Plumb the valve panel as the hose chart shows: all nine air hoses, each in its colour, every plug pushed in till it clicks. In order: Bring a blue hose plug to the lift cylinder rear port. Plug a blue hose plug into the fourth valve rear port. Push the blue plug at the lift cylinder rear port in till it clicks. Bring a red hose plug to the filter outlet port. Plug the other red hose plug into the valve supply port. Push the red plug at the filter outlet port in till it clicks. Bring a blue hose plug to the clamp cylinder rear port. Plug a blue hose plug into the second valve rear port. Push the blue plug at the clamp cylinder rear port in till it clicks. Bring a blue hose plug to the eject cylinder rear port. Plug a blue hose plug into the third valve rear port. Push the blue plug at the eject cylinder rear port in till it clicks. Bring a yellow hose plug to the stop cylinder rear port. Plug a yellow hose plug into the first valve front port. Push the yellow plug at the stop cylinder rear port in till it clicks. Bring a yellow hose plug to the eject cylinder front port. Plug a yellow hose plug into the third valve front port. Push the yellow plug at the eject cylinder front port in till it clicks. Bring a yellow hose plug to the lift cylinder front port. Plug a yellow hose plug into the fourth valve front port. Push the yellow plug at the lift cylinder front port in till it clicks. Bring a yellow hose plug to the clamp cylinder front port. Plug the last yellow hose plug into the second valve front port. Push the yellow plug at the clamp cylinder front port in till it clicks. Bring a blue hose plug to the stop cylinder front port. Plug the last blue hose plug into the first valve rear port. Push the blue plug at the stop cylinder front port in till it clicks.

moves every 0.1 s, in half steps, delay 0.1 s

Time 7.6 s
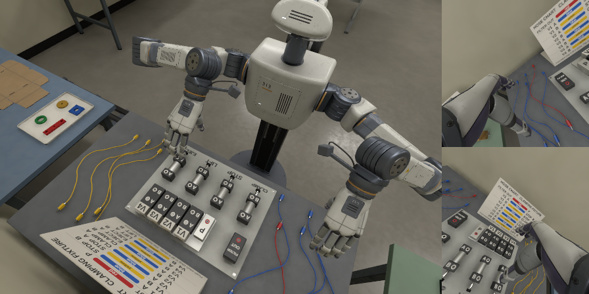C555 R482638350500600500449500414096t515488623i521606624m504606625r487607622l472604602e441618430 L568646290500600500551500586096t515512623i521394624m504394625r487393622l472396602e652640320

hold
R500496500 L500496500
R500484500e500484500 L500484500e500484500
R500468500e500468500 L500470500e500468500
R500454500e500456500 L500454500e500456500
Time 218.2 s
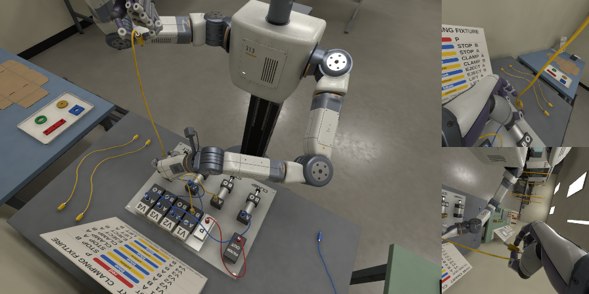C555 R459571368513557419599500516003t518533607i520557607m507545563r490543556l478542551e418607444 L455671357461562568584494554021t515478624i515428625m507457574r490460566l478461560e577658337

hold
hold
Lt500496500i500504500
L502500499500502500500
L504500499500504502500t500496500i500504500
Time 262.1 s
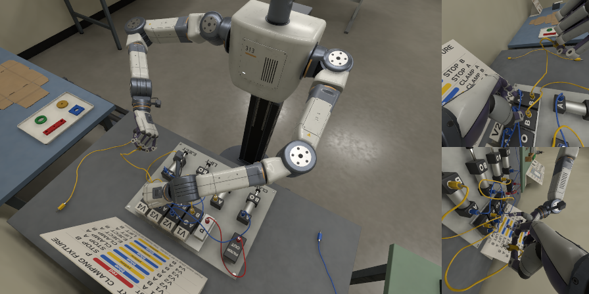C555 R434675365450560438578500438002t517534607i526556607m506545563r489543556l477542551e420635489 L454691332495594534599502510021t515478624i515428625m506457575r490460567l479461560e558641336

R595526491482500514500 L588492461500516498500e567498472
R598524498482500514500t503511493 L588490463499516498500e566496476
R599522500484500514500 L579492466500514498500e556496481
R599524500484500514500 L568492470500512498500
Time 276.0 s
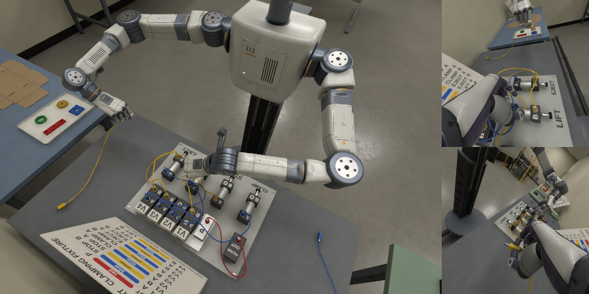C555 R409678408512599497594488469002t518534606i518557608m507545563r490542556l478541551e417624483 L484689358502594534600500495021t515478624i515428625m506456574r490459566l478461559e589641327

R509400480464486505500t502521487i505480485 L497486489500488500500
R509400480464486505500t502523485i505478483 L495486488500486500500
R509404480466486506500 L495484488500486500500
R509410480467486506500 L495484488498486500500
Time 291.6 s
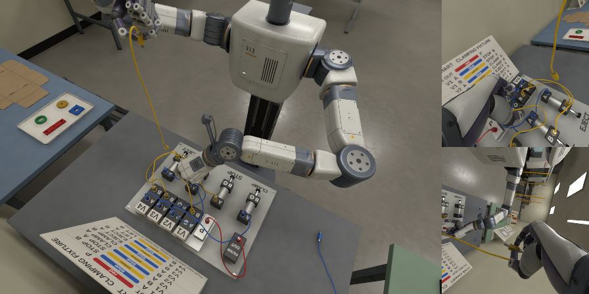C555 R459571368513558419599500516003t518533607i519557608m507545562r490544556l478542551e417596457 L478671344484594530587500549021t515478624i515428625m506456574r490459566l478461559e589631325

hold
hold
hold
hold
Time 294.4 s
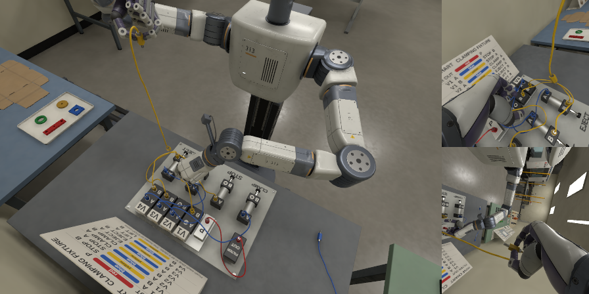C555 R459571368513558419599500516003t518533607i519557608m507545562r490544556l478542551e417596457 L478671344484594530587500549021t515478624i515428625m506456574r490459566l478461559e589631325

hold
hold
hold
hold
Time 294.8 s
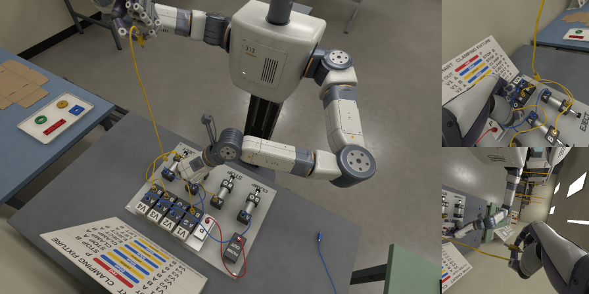C555 R459571368513558419599500516003t518533607i519557608m507545562r490544556l478542551e417596457 L478671344484594530587500549021t515478624i515428625m506456574r490459566l478461559e589631325

hold
hold
hold
hold
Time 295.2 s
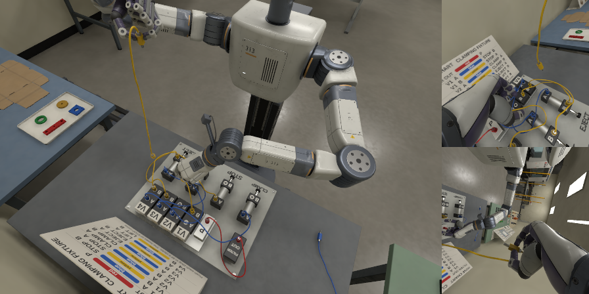C555 R459571368513558419599500516003t518533607i519557608m507545562r490544556l478542551e417596457 L478671344484594530587500549021t515478624i515428625m506456574r490459566l478461559e589631325

hold
hold
hold
hold
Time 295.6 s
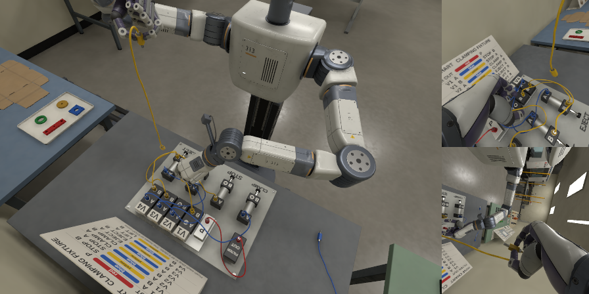C555 R459571368513558419599500516003t518533607i519557608m507545562r490544556l478542551e417596457 L478671344484594530587500549021t515478624i515428625m506456574r490459566l478461559e589631325

hold
hold
hold
hold
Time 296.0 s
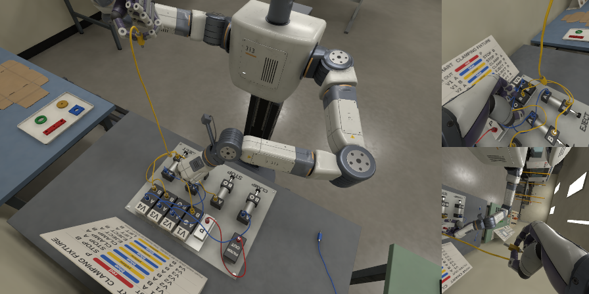C555 R459571368513558419599500516003t518533607i519557608m507545562r490544556l478542551e417596457 L478671344484594530587500549021t515478624i515428625m506456574r490459566l478461559e589631325

hold
hold
hold
hold
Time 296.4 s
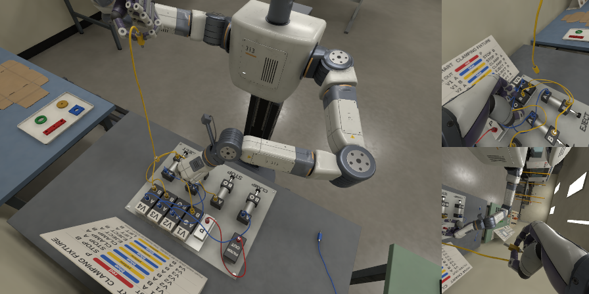C555 R459571368513558419599500516003t518533607i519557608m507545562r490544556l478542551e417596457 L478671344484594530587500549021t515478624i515428625m506456574r490459566l478461559e589631325

hold
hold
hold
hold
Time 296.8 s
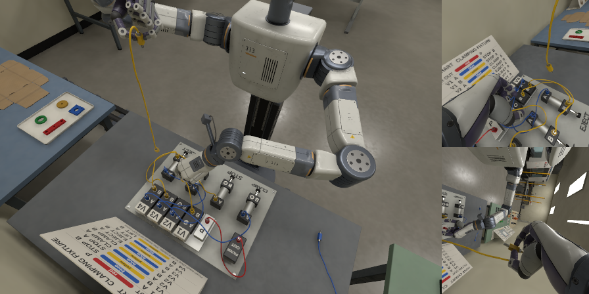C555 R459571368513558419599500516003t518533607i519557608m507545562r490544556l478542551e417596457 L478671344484594530587500549021t515478624i515428625m506456574r490459566l478461559e589631325

hold
hold
hold
hold
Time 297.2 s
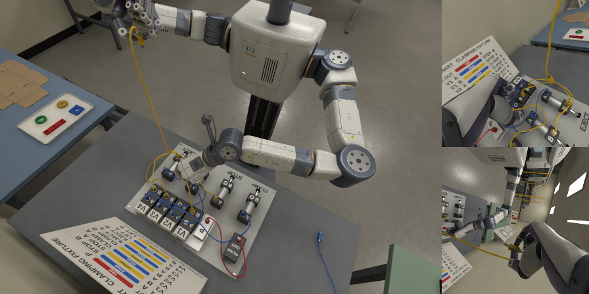C555 R459571368513558419599500516003t518533607i519557608m507545562r490544556l478542551e417596457 L478671344484594530587500549021t515478624i515428625m506456574r490459566l478461559e589631325

hold
hold
hold
hold
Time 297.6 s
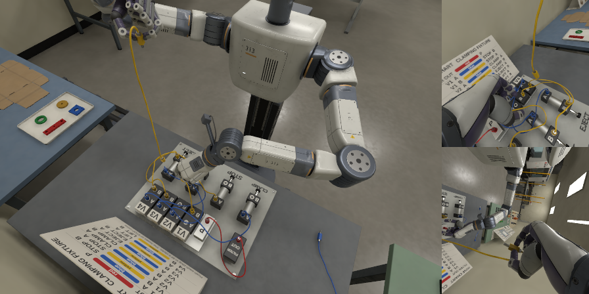C555 R459571368513558419599500516003t518533607i519557608m507545562r490544556l478542551e417596457 L478671344484594530587500549021t515478624i515428625m506456574r490459566l478461559e589631325

hold
hold
hold
hold
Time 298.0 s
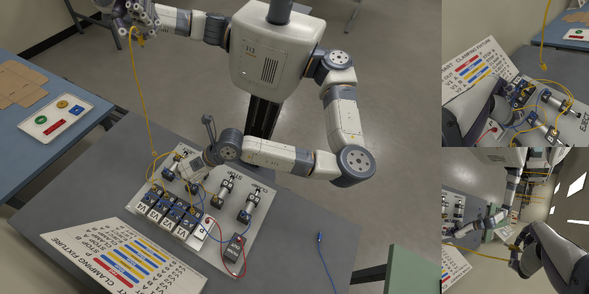C555 R459571368513558419599500516003t518533607i519557608m507545562r490544556l478542551e417596457 L478671344484594530587500549021t515478624i515428625m506456574r490459566l478461559e589631325

hold
hold
hold
hold
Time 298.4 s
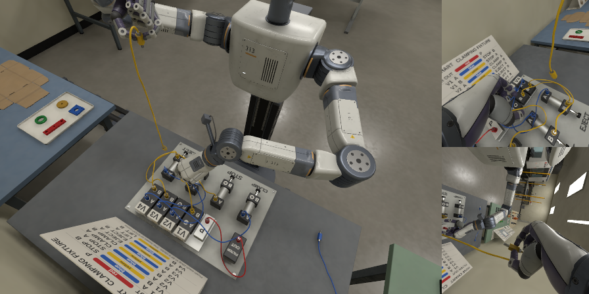C555 R459571368513558419599500516003t518533607i519557608m507545562r490544556l478542551e417596457 L478671344484594530587500549021t515478624i515428625m506456574r490459566l478461559e589631325

hold
hold
hold
hold
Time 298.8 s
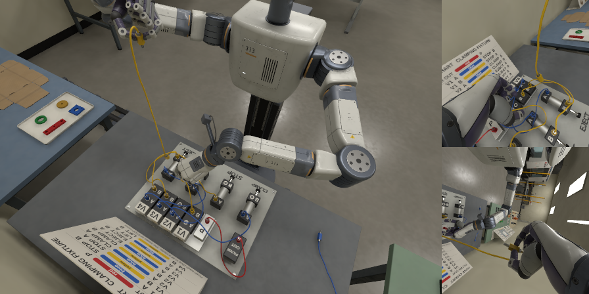C555 R459571368513558419599500516003t518533607i519557608m507545562r490544556l478542551e417596457 L478671344484594530587500549021t515478624i515428625m506456574r490459566l478461559e589631325

hold
hold
hold
hold
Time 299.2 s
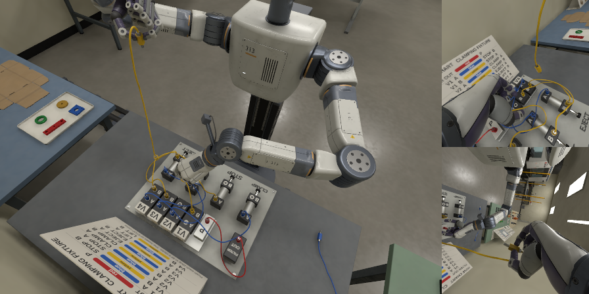C555 R459571368513558419599500516003t518533607i519557608m507545562r490544556l478542551e417596457 L478671344484594530587500549021t515478624i515428625m506456574r490459566l478461559e589631325

hold
hold
hold
hold
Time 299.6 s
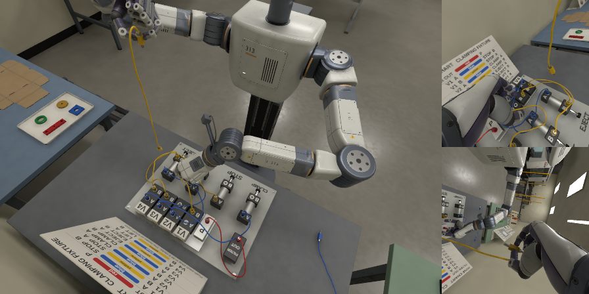C555 R459571368513558419599500516003t518533607i519557608m507545562r490544556l478542551e417596457 L478671344484594530587500549021t515478624i515428625m506456574r490459566l478461559e589631325

hold
hold
hold
hold
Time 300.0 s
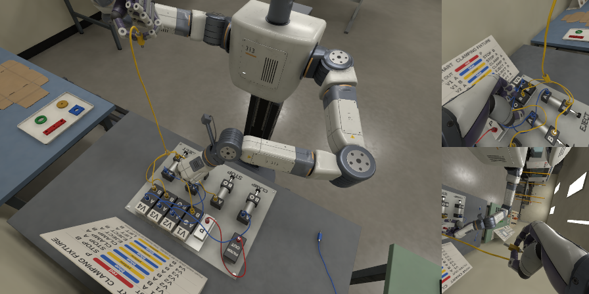C555 R459571368513558419599500516003t518533607i519557608m507545562r490544556l478542551e417596457 L478671344484594530587500549021t515478624i515428625m506456574r490459566l478461559e589631325

hold
hold
hold
hold
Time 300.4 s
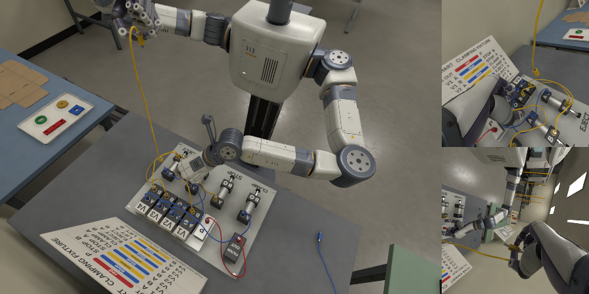C555 R459571368513558419599500516003t518533607i519557608m507545562r490544556l478542551e417596457 L478671344484594530587500549021t515478624i515428625m506456574r490459566l478461559e589631325

hold
hold
hold
hold
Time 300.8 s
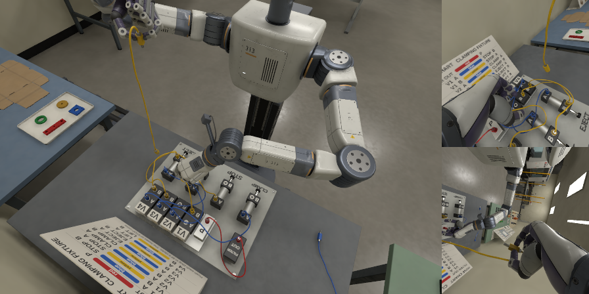C555 R459571368513558419599500516003t518533607i519557608m507545562r490544556l478542551e417596457 L478671344484594530587500549021t515478624i515428625m506456574r490459566l478461559e589631325

hold
hold
hold
hold
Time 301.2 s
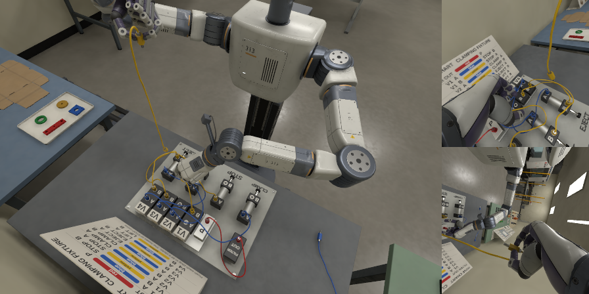C555 R459571368513558419599500516003t518533607i519557608m507545562r490544556l478542551e417596457 L478671344484594530587500549021t515478624i515428625m506456574r490459566l478461559e589631325

Rt499510494i502488492
hold
Ri500489493
Rt502510494i496491494
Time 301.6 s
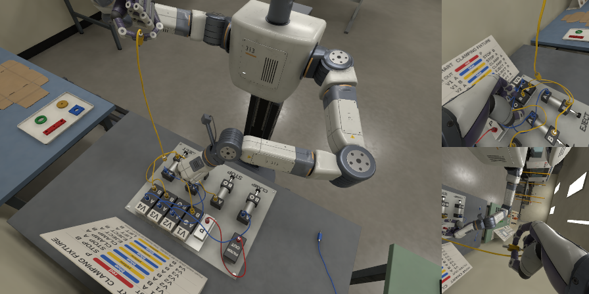C555 R459571368513558419599500516002t516533607i525556607m507545562r490544556l478542551e417596457 L478671344484594530587500549021t515478624i515428625m506456574r490459566l478461559e589631325

hold
hold
Ri501488493
hold
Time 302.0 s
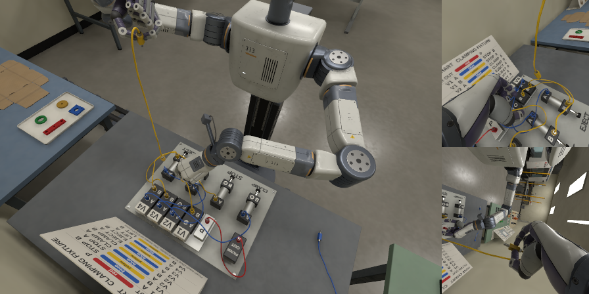C555 R459571368513558419599500516002t517534606i519558608m507545562r490544556l478542551e417596457 L478671344484594530587500549021t515478624i515428625m506456574r490459566l478461559e589631325

hold
hold
hold
hold
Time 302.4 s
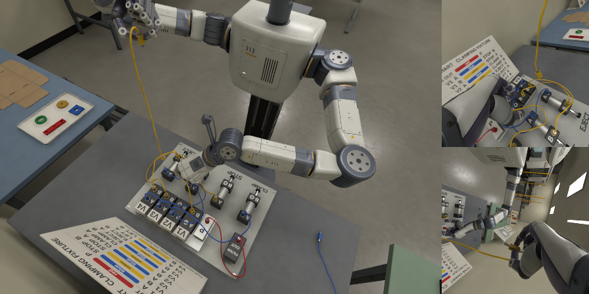C555 R459571368513558419599500516002t517534606i518557608m507545562r490544556l478542551e417596457 L478671344484594530587500549021t515478624i515428625m506456574r490459566l478461559e589631325

hold
hold
hold
hold
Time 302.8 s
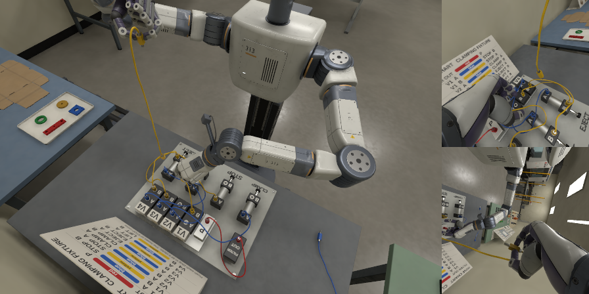C555 R459571368513558419599500516002t517534606i518557608m507545562r490544556l478542551e417596457 L478671344484594530587500549021t515478624i515428625m506456574r490459566l478461559e589631325

hold
hold
hold
L489500501504502501500
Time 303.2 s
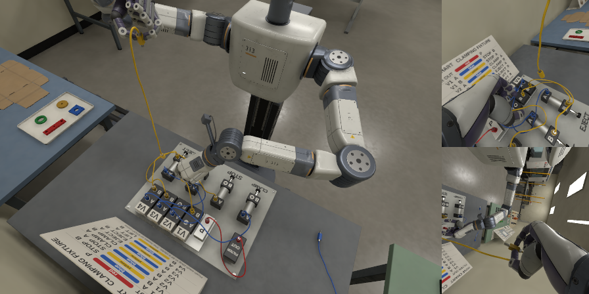C555 R459571368513558419599500516002t517534606i518557608m507545562r490544556l478542551e417596457 L478671344484594530587500549021t515478624i515428625m506456574r490459566l478461559e589631325

L479502503508508502500
L464504505514514502500
L450506508518518501500
L444506508522520502500
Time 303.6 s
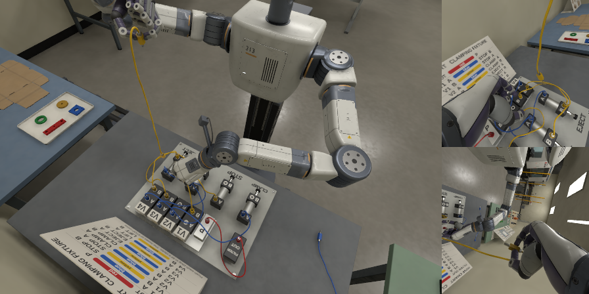C555 R459571368513558419599500516002t517534606i518557608m507545562r490544556l478542551e417596457 L474671345485592536590498544021t515478624i515428625m506456574r490459566l478461559e586632325

L444508510522520502500
L444506508522520503500
L446508509522520503500
L457504508518516503500
